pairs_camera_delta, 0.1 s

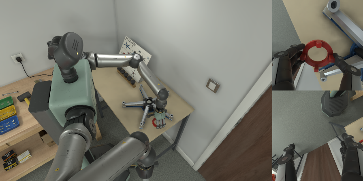R 35 391 775, 0 67 74, -13 -74 66, 126, tips 0 -75 145, 23 74 147, 0 74 147, -23 74 147. L 165 235 1256, 1 67 74, -26 -71 65, 81, tips 0 50 145, 23 -42 146, 0 -49 147, -23 -44 146. Base. Camera 1165, -1 -67 -74

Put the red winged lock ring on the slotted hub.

R: position x=+0 y=+0 z=+0 | L: position x=-7 y=-41 z=-15 rotation rx=+0.0 ry=-2.4 rz=-4.9 grip=-15 thumb thumb_x=+0 thumb_y=-35 thumb_z=-6 index index_x=+0 index_y=+20 index_z=-3 middle middle_x=+0 middle_y=+25 middle_z=-3 ring ring_x=+0 ring_y=+21 ring_z=-3 | base forward=+0 left=+0 turn_left=+0.0
